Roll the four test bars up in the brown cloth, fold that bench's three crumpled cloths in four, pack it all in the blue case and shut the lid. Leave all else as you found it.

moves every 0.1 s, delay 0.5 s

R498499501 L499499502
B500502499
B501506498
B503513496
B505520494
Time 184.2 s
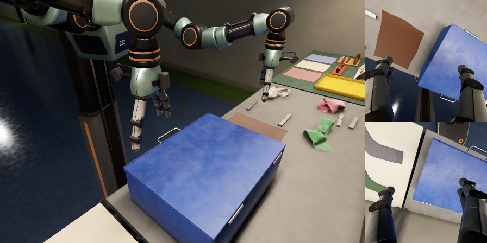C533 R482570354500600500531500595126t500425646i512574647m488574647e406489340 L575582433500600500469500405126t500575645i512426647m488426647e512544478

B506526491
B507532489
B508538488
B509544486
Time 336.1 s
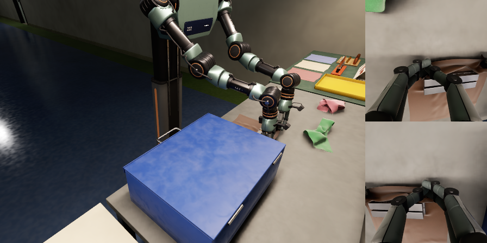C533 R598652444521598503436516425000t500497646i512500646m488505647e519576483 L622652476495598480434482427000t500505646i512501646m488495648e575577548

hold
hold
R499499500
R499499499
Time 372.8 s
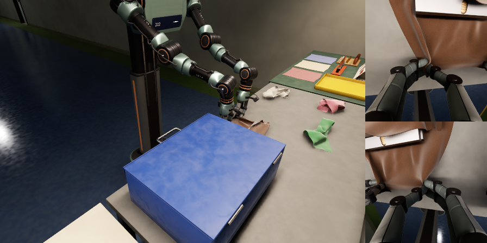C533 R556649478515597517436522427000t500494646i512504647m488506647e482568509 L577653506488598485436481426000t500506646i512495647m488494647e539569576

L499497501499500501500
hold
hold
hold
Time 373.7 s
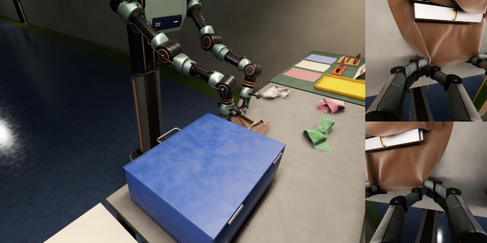C533 R556649478515597517436522427000t500494646i512504647m488506647e482568509 L578649506480596478437470428000t500505646i512495647m488495647e541571578

hold
hold
hold
hold
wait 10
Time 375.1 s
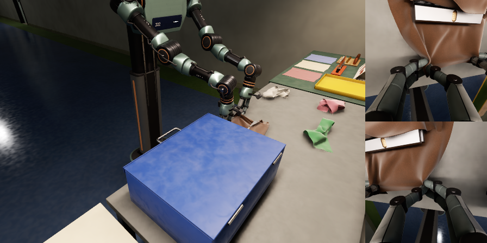C533 R556650478515597517436522427000t500494646i512504647m488506647e482568509 L578649506480596478437471428000t500505646i512495647m488495647e541571578

hold
hold
hold
hold
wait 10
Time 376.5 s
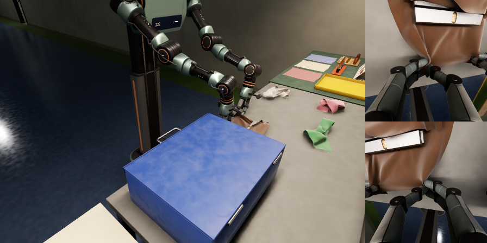C533 R556650478515597517436522427000t500494646i512504647m488506647e482568509 L578649506480596478437471428000t500505646i512495647m488495647e541571578

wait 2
R502495499497501495500 L502496499496499496500
R505493496494501491500 L506493496492498493500
R506492495493501489500 L507492495491498491500
R507491494493501489500 L507491495491498491500
R508492494493502489500 L507492494490498491500
R508493494493502489500 L508492494490498491500
R508493494493501489500 L508493494491498492500i500520490
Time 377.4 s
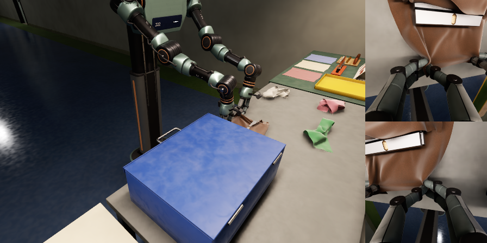C533 R557649477519597514436523426000t500494646i512504647m488506647e480572512 L580649505484595474437470429000t500505646i512495647m488494647e538574581

R507493494494501489500 L507493495491498492500
R504495496496501493500 L504495497
L500497500498500498500
L500498500
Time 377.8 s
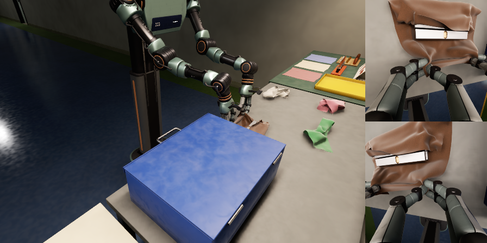C533 R561646474534594504439526425000t500494646i512504647m488506647e475578516 L583646502497592461435469431000t500505646i512495647m488494647e532580585

hold
hold
hold
hold
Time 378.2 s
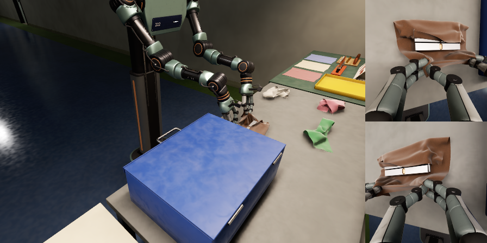C533 R564644472545589497441527424000t500494646i512504647m488505647e472581519 L586644500505588453433468433000t500505646i512495647m488494647e529582587

B504500500
B514500501
B527500501
B532500501
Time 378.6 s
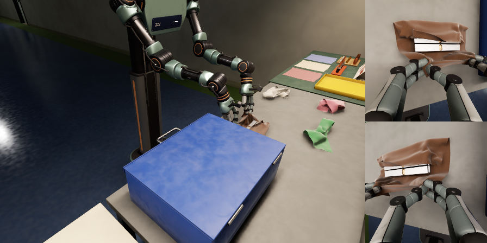C533 R564644472545589497441527424000t500494646i512504647m488505647e472581519 L586644500505588453433468433000t500505646i512495647m488494647e529582587

B529500501
B516500501
R496495504
hold
hold
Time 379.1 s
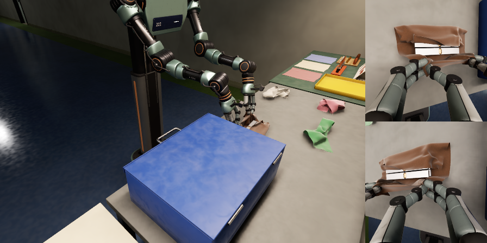C533 R569643468545589497441527424000t500494646i512504647m488505647e479581512 L591643496506588452433468433000t500505646i512495647m488494647e537582581

hold
hold
hold
L500499500
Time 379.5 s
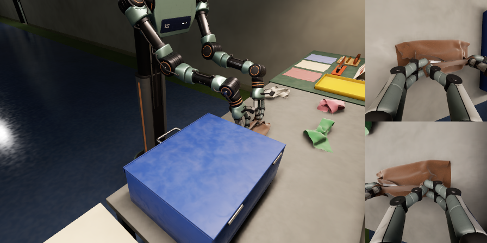C533 R575644463545589497441527424000t500494646i512504647m488506647e482582511 L597644491505588453434468432000t500505646i512495647m488494647e539583579

hold
hold
hold
hold
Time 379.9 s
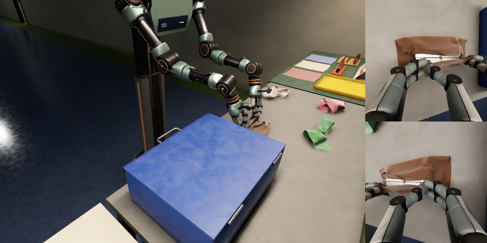C533 R574644463545589497441527424000t500494646i512504647m488506647e483581510 L596644492506588453434468432000t500505646i512495647m488494647e540582578

R504502497 L503502496
R507504495 L505503493501500501500
R508504495501500501500 L505503492
R507503496 L505503492501501501500
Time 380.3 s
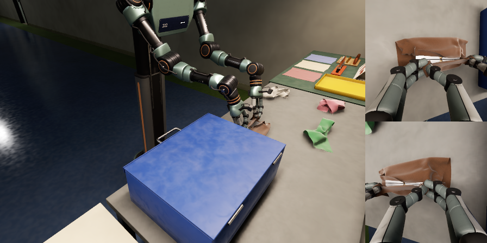C533 R574643464545589497441527424000t500494646i512504647m488506647e482581510 L596643493506588453433468433000t500505646i512495647m488494647e539582579

R506502497 L504503494501501501500
R505503497 L504503495501500501500
R505503497500500501500 L503504497502500501500
R505503498 L503503497502500500500
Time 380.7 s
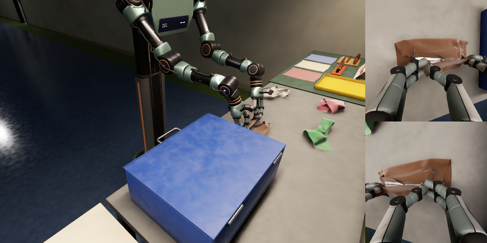C533 R576645462545589497441527424000t500494646i512504647m488506647e485578507 L598645490505588454434468432000t500505646i512495647m488494647e543579576

R505504499500500501500 L504503497502500500500
R503504499 L503503498502500500500
R501501499 L502501499
L499500501
